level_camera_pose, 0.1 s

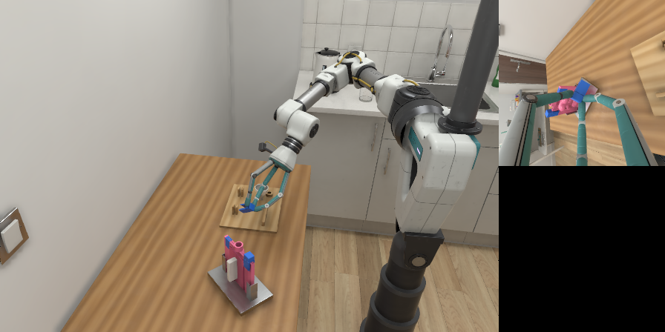R 15 722 944, -53 68 -51, 64 71 28, 14, tips 0 -26 200, 5 5 200, -7 4 200. Base. Camera 894, 0 52 85, 100 0 0
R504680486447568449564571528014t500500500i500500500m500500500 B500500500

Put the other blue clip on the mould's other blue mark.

R500677479440562449576564489000t500513497i496492497m504491497
